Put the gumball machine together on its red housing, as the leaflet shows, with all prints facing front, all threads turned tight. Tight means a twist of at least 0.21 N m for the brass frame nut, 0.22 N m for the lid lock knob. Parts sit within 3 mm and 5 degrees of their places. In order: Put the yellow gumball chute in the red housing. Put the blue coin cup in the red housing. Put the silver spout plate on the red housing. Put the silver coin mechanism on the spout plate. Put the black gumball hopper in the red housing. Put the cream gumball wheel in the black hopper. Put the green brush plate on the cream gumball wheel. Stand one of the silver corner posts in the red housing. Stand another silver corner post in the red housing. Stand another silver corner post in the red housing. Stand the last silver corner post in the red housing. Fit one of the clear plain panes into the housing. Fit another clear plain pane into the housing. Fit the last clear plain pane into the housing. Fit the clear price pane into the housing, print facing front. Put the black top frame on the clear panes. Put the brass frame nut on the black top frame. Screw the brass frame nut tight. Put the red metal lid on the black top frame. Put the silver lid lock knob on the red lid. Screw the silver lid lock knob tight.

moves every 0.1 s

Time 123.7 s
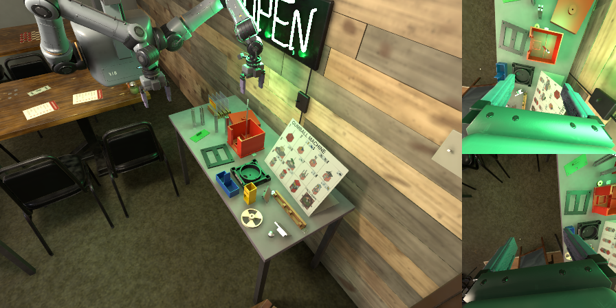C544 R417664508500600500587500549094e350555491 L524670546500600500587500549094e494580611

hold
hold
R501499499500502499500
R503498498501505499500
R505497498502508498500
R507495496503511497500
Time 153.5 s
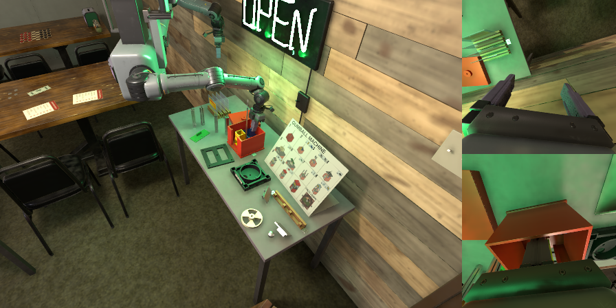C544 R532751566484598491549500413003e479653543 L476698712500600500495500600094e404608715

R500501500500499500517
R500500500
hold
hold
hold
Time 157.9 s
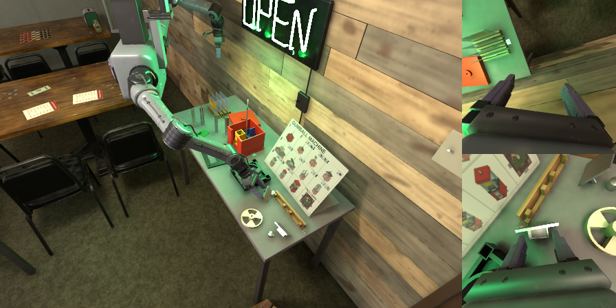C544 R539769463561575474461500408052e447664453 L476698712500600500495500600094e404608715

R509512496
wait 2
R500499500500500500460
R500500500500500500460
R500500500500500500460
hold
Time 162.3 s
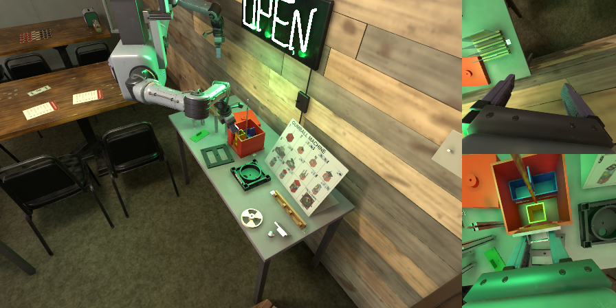C544 R500735548524596514549500413039e466643472 L476698712500600500495500600094e404608715

R500499500498500503500
R500499500496500505500
R501499501497500504500
hold
hold
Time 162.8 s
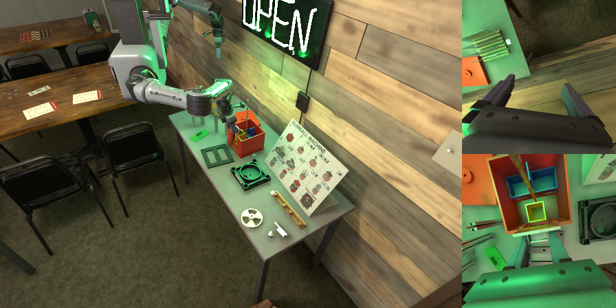C544 R500735548519598511549500413039e468642475 L476698712500600500495500600094e404608715

hold
R500499500
hold
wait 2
R500502500
R501504500
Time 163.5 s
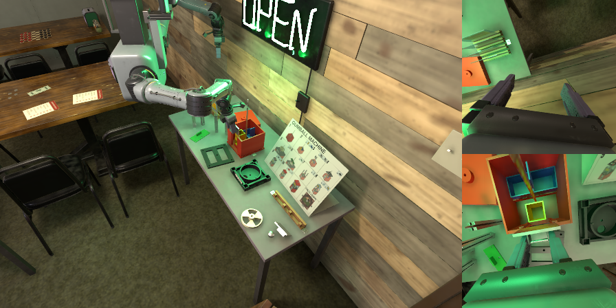C544 R500735548519598511549500413039e468642475 L476698712500600500495500600094e404608715

R501504500
R500504500
R500504500
R500504500
hold
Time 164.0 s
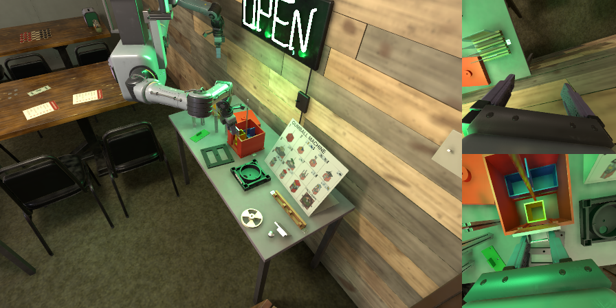C544 R500738548519598511549500413039e468644475 L476698712500600500495500600094e404608715

hold
hold
R500508500
R500518500
R500528500
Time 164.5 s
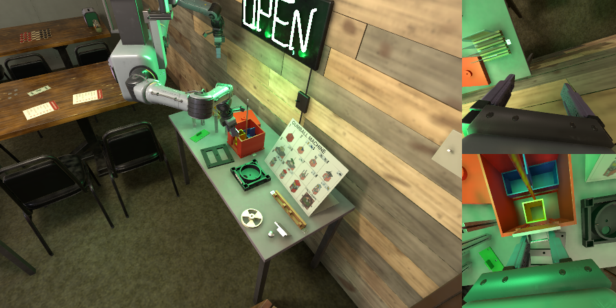C544 R500742548519598510549500413039e469646476 L476698712500600500495500600094e404608715

R500536500
R501539500501500499500
R500539500
R500531500
R500523501e502510506
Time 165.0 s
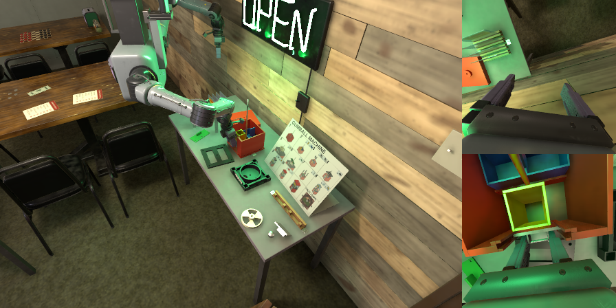C544 R500761548519598511549500413039e470658478 L476698712500600500495500600094e404608715

R501516500e502505505
R501510500e501505504
R500504500e500503502
Re499502499
hold
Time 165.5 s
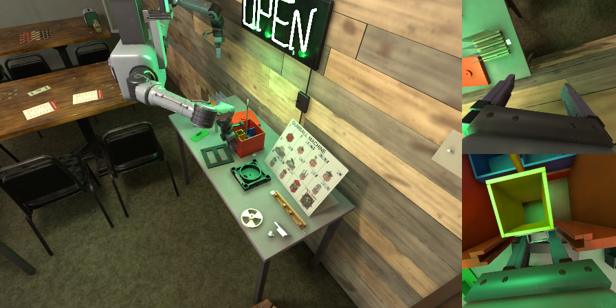C544 R500767548520597511549500413039e471660479 L476698712500600500495500600094e404608715

hold
R500501500500500500510
R500500500500500500508
hold
hold
hold
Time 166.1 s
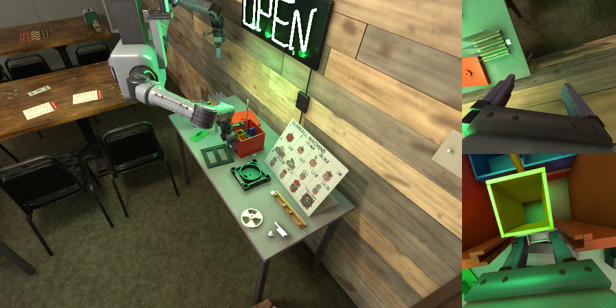C544 R500767548520597511549500413047e471660479 L476698712500600500495500600094e404608715

hold
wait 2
R498489499
R496479497
R498480493500502500500
R500485487501503501500
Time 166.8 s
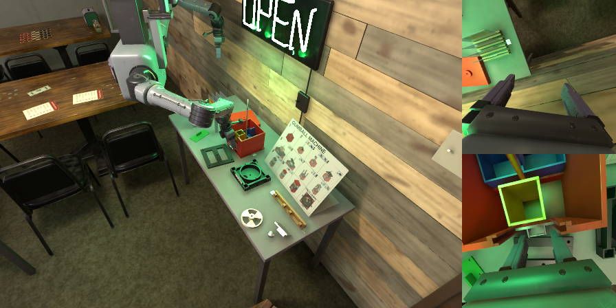C544 R499760546520597511548500412047e469657476 L476698712500600500495500600094e404608715

R505489474502505501500
R509492459503509501497
R512494448505512501500
R513496444506512501500e464495460
R514497443506513500496
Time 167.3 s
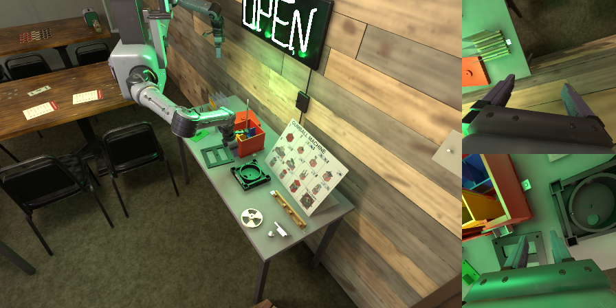C544 R505756521520597515530509405042e455654458 L476698712500600500495500600094e404608715

R516497444507514500496
R516497444507515500500
R516497443507517499495
R516499444509520497500
R517500444511524496493
